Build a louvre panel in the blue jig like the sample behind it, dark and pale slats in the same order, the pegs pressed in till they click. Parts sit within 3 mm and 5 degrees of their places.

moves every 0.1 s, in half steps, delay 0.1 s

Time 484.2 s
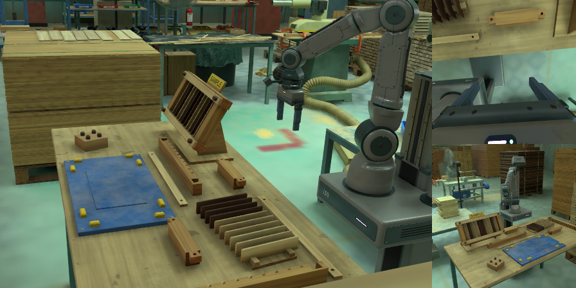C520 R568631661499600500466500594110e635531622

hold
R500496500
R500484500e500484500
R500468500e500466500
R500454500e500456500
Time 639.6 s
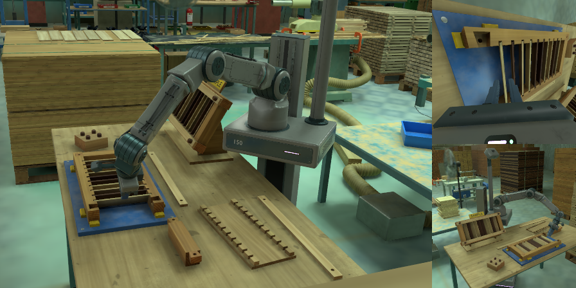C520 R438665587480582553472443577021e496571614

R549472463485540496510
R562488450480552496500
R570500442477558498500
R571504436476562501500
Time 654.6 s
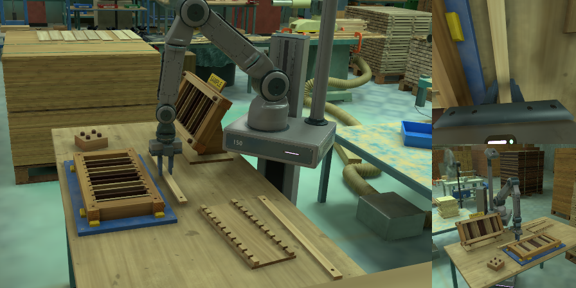C520 R461681660499600499593501535025e484538665

R463432456501500497500
R451442440
R444450431
R446458435
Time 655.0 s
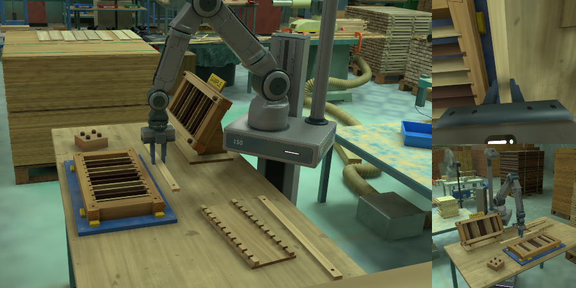C520 R455668651500600500594500535025e492531662

R454476447
R465498459
R479520475
R490530489
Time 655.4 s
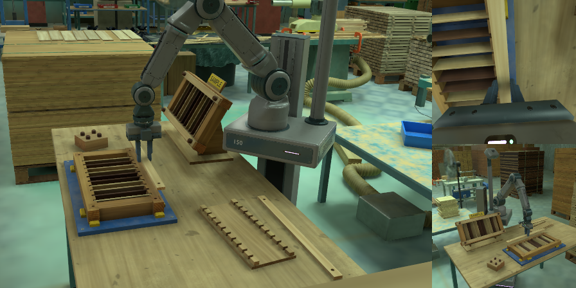C520 R445662640500600500594500535025e493532656

R498522496
hold
hold
hold
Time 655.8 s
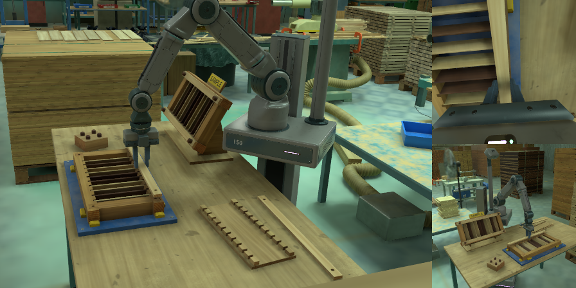C520 R444666638500600500594500535025e490535654

R499506498501500502500
R499514498
R499516498
R500514500
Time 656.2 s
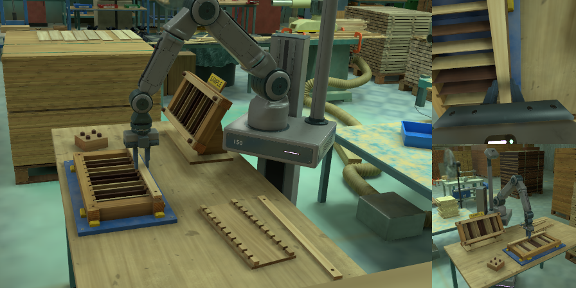C520 R444668638499600500594501535025e490536653

R500512500
R500510500
hold
hold
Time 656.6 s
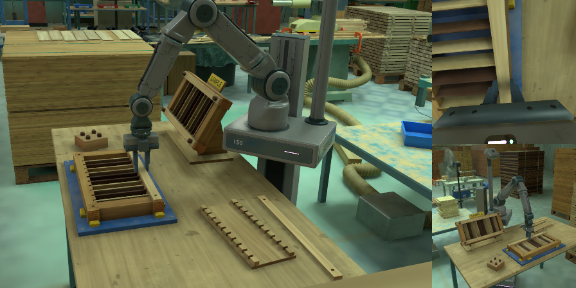C520 R444670638499600500594501535025e489538653

hold
R502500499501500502522
hold
R500500500500500500500
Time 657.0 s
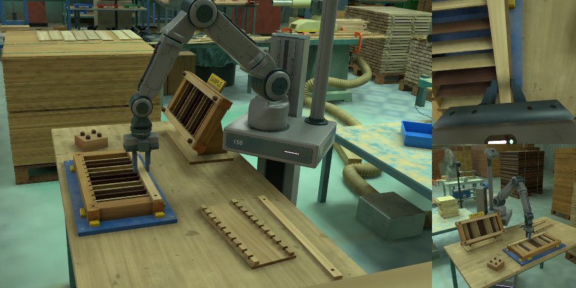C520 R444671638499600500594501535045e489538652

hold
R500496500
R500480500
R502460499
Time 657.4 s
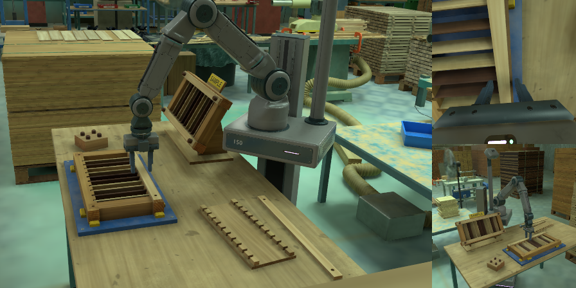C520 R444670638499600500594501535047e489538652

R511442495
R530440488499500498500e542458517
R557460475496500497500e543462510
R580484463495500498500e543468497
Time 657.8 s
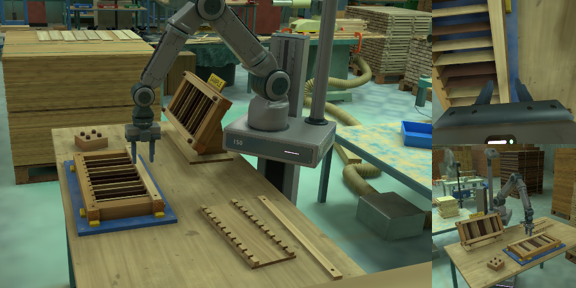C520 R446660636499600500594501535047e495531655

R596498455495500498500e540474487
R602504453495500498500e538480486
R602508455494500496500
R604508454494500496500
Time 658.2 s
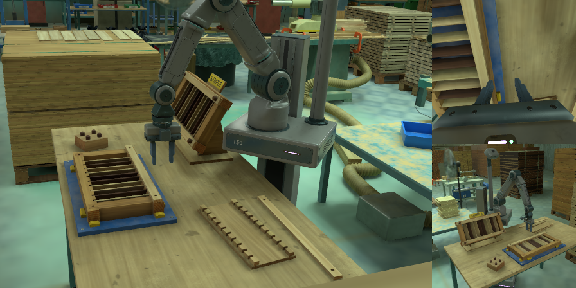C520 R465658628500600496594501535047e504525653

R603508452494500496500
R603508452494500496500
R602508455494500496500
R602508455495500498500
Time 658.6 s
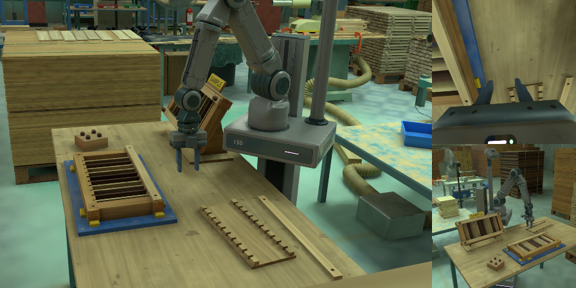C520 R487660618503600491594501535047e512522649

R603506452495498498500
R603506452494498496500
R602508453494500496500
R602508455494500496500
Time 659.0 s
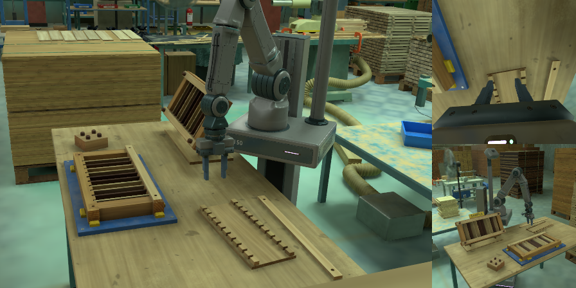C520 R509662608504599487593501536047e520522643

R604508454494500496500
R602506455492500497500
R602508453
R602508453495500498500
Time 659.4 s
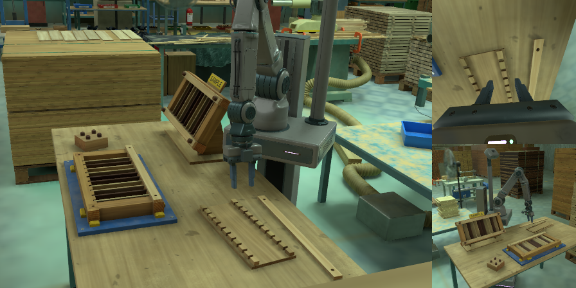C520 R531664598506598482593501536047e528523636

R603508452494498496500
R598508455494500496500
R587520460495500498500
R573534467495500498500
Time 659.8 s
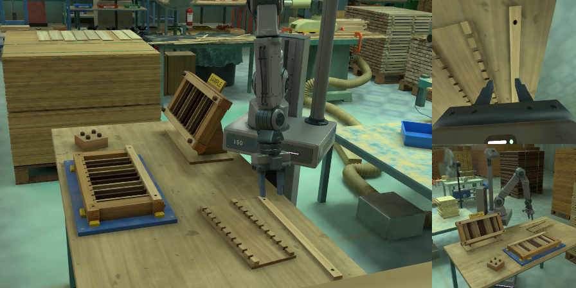C520 R552665589508597479593500536047e540525628

R544544481e502540454
R518542491
R505526497
hold
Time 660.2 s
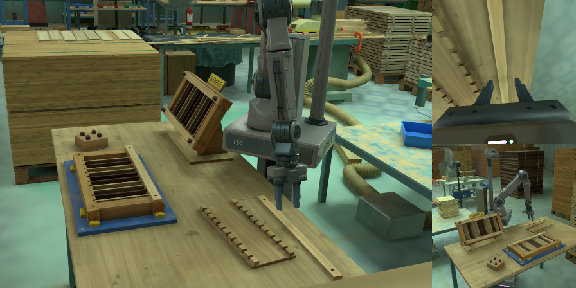C520 R563674584509597477593500536047e544533618

hold
hold
R495512503497500499500
R491526504
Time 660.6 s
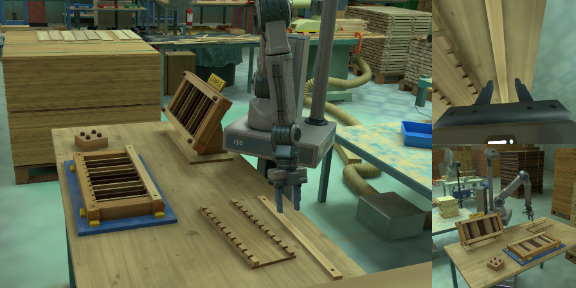C520 R563675584509597476593500536047e543534617

R488534503497502499500
R494534501
R498532501
R500528500
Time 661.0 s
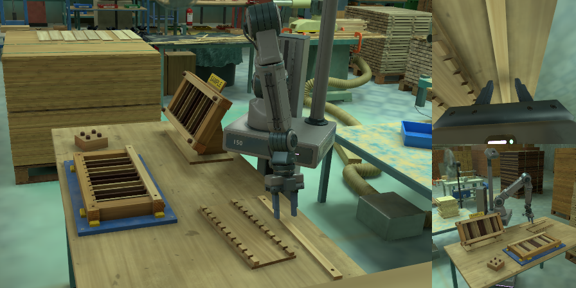C520 R561681584509596475594500535047e536540613

R500518500
hold
hold
hold
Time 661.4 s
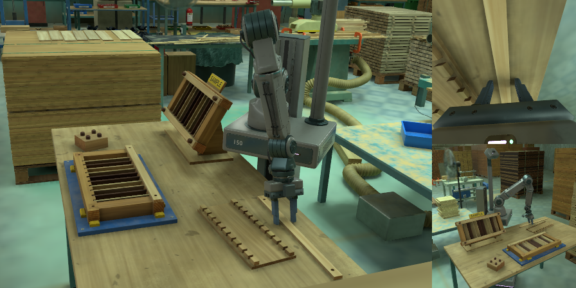C520 R561685584509596474594500535047e534544610

R501500502500500500460
R501500502500500500460
R500500500500500500470
hold
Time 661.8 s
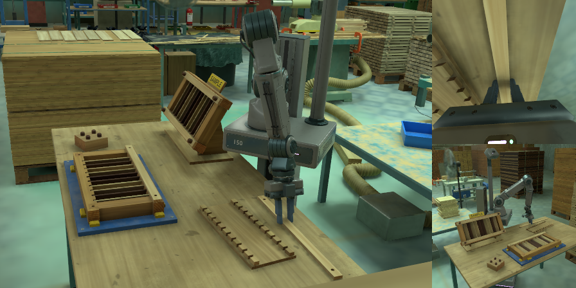C520 R561685584509596474594500535025e534544610

R498488501
R498470501
R490450503
R474436506
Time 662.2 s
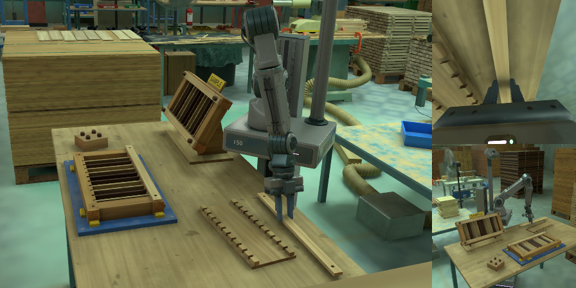C520 R561681584509596475594500535025e535542612

R447438515
R421454525
R405470528
R399476529
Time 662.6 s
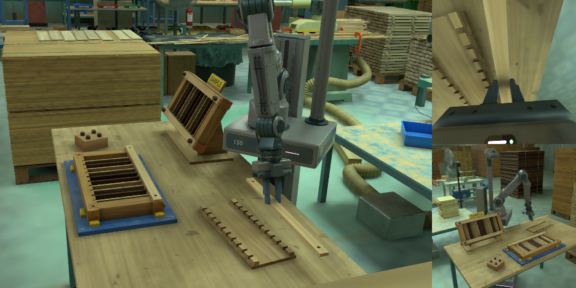C520 R549670588509596474594501535025e531530624

R398478532
R399478534
R398478532
R397478530500500500500
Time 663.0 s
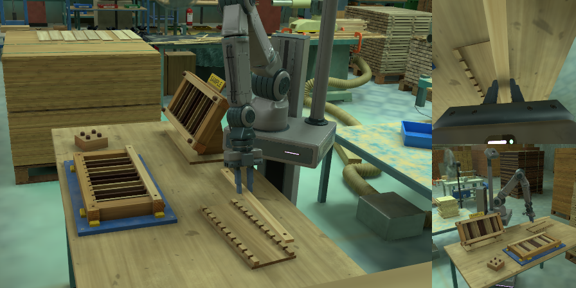C520 R527665595509596475594501535025e517526637

R397478530
R397480530
R398482532e459498558
R398484532
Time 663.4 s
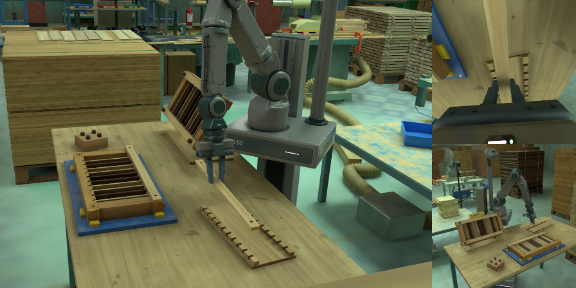C520 R505661601509596475593500536025e508524650

R395484531
R395486531
R397488530
R398490532
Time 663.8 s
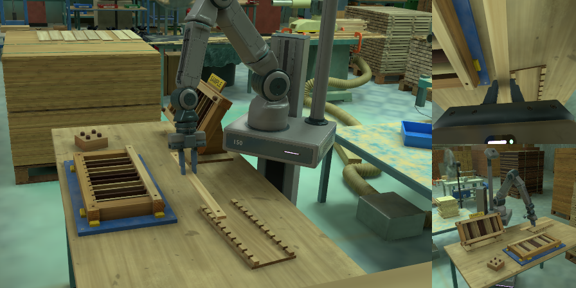C520 R483657608509596475593500536025e500525661

R396492533
R395494531e461524534
R395496531
R396498533
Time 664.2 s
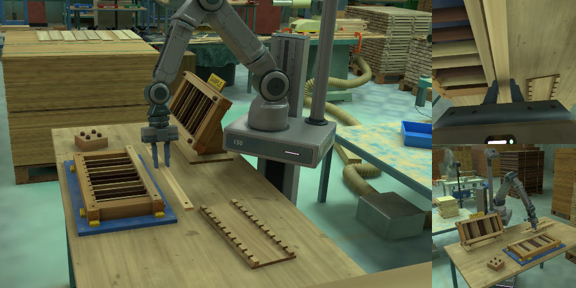C520 R461656615509596475593500536025e493529667

R396498533
R395500531
R395502531500500500500
R393502532e456548519
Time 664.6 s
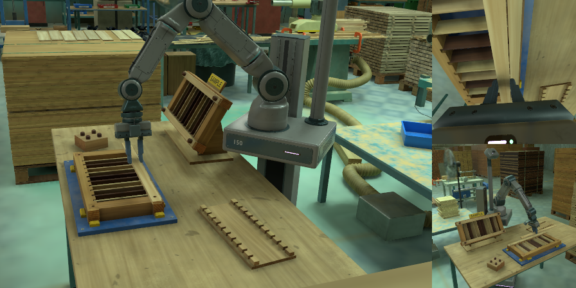C520 R439656622509596475593500536025e484536672

R396502533e456552519
R396502533e456556515
R395504531
R395504531
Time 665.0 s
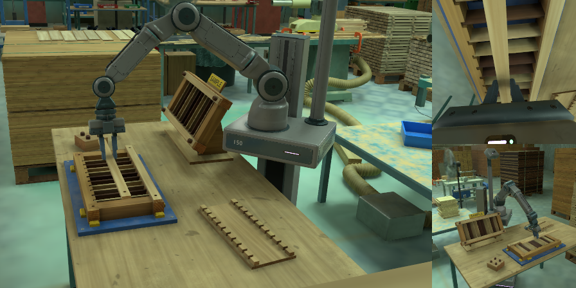C520 R416656629510597476593500536025e475547675

R405512528
R419524526
R443536516
R469544509
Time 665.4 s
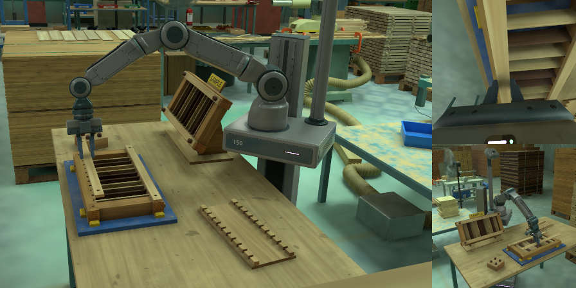C520 R398660635510596476594500535025e466562676

R488536503
hold
R500502500
hold
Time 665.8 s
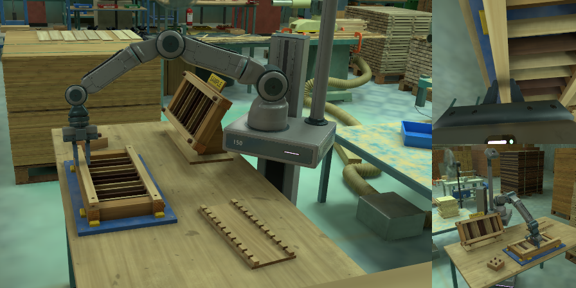C520 R395665635509597476594500535025e464569675

hold
hold
R502506499
R501514497
R501516497
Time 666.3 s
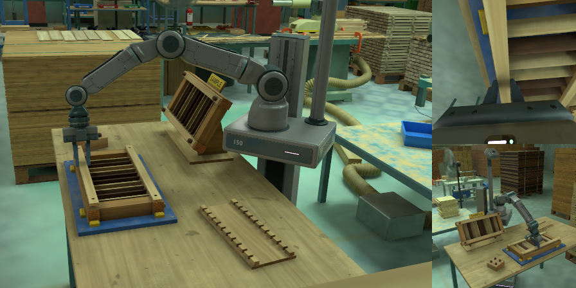C520 R395666635509597476594500535025e464570675

R501514497
R502512499
R500510500
R500506500
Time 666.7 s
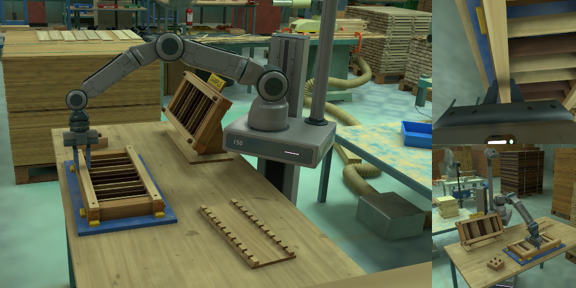C520 R395670635509597476594500535025e463572674

hold
hold
R499502503500500500500
R498500505
hold
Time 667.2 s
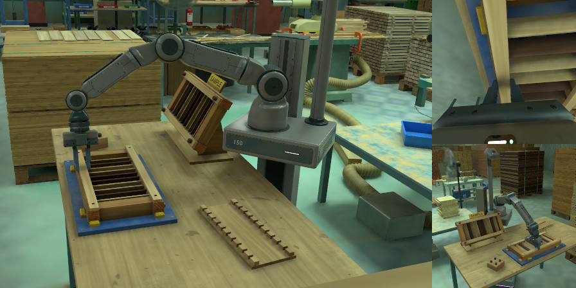C520 R395670635509596475593501535025e463572675

hold
hold
R500500500500500500510
R500500500500500500509
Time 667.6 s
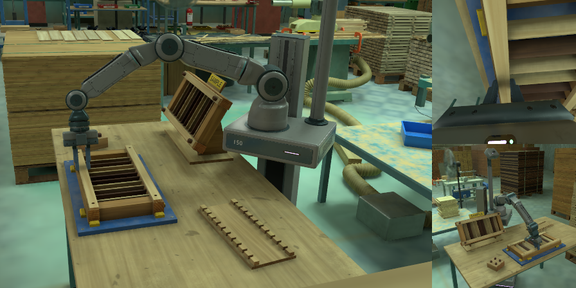C520 R395670635509596475594500535030e463572675

R500496500
R500480500
R498460501
R497442512503498501500
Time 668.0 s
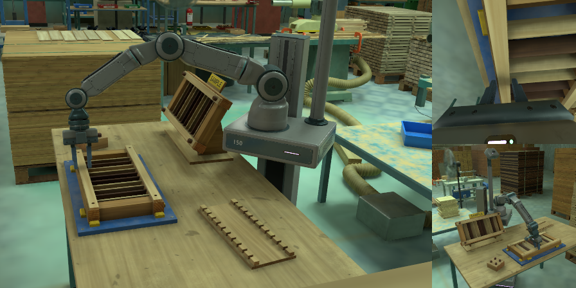C520 R395667635509596475594501535034e463571675

R496438529505496502500e512464516
R492454557508492503500
R488478586512488505500
R484494605516486506500
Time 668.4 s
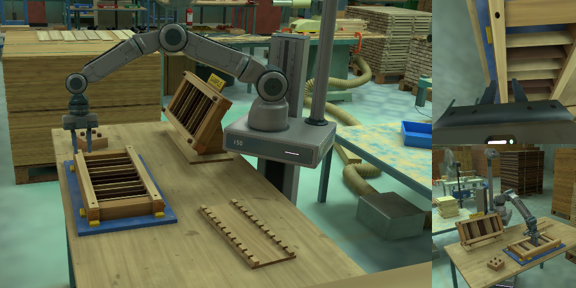C520 R393657644508598480592501539034e465564678

R483498611517484507500
R483500611518484509500
R484502613518484509500
R484502613516484510500
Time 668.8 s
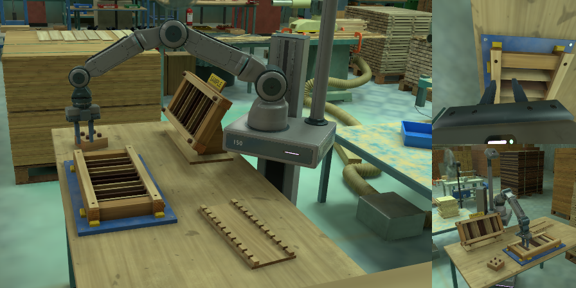C520 R390656667503600493587500549034e466562684

R481500612516484510500
R481500612516484510500e504496540
R481500612516484510500
R483500611515484513500
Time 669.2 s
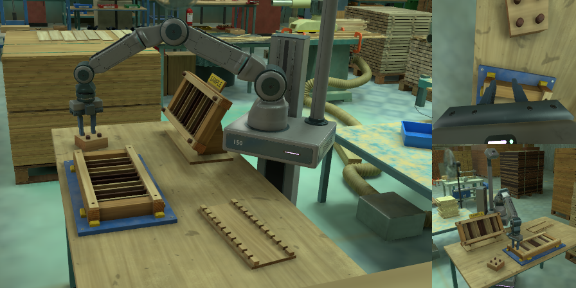C520 R386656691496600504580500559034e467561692

R483500611515486513500
R482500609515486513500
R478500611515484513500
R480500610513484514500
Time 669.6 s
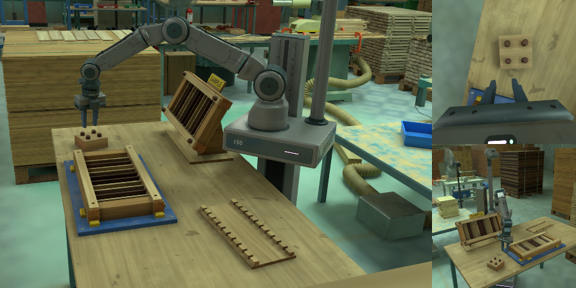C520 R382657714487598514573500568034e468560700

R481500607513486514500
R486514594512488512500
R487530573509490509500
R491540545505492506500
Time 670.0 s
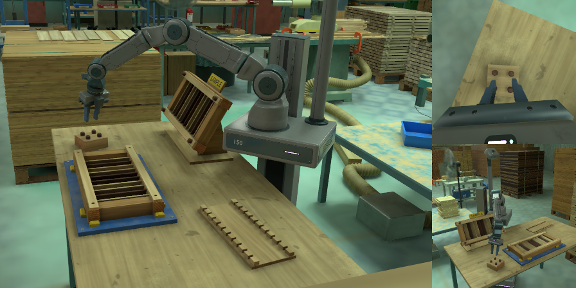C520 R378658735477595521566500575034e469563708

R497540521
R500526504
hold
hold
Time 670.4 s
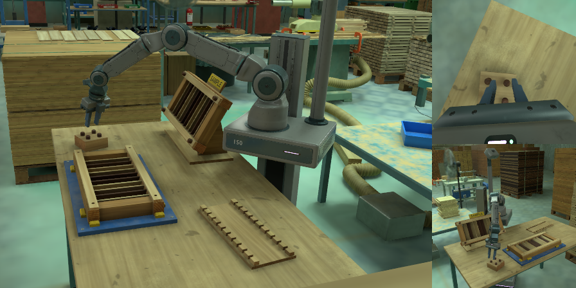C520 R377665740474594522564500577034e467568711

hold
hold
R504516505501500502500e502504508
R508530507
R508538507
